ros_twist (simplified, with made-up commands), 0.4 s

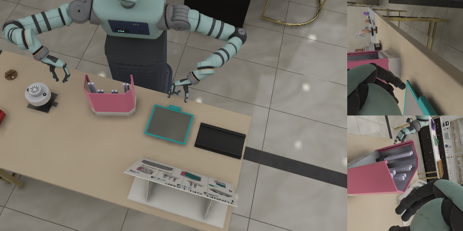R 502 -228 258, 46 2 -89, -2 100 1, 17, tips 12 25 104, 20 54 105, 5 54 105. L 430 258 54, 65 -13 -75, 20 98 -1, 49, tips 13 3 105, 13 -81 105, 5 -37 62. Base. Camera 1195 269 1406, -44 -1 -90, -8 100 2

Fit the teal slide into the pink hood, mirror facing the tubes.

right_twist: {linear: {x: 0.001, y: 0.000, z: 0.000}, angular: {x: 0.00, y: 0.00, z: 0.00}}
right_gripper: {position: 0.017}
right_thumb: {thumb_x: 0.000, thumb_y: 0.000, thumb_z: 0.000}
right_index: {index_x: 0.000, index_y: 0.000, index_z: 0.000}
right_middle: {middle_x: 0.000, middle_y: 0.000, middle_z: 0.000}
left_twist: {linear: {x: 0.061, y: -0.016, z: -0.067}, angular: {x: 0.02, y: 0.02, z: -0.02}}
left_gripper: {position: 0.047}
left_thumb: {thumb_x: 0.000, thumb_y: -0.006, thumb_z: 0.000}
left_index: {index_x: 0.000, index_y: 0.007, index_z: 0.000}
left_middle: {middle_x: 0.000, middle_y: 0.000, middle_z: 0.000}
cmd_vel: {linear: {x: 0.000, y: 0.000}, angular: {z: 0.000}}
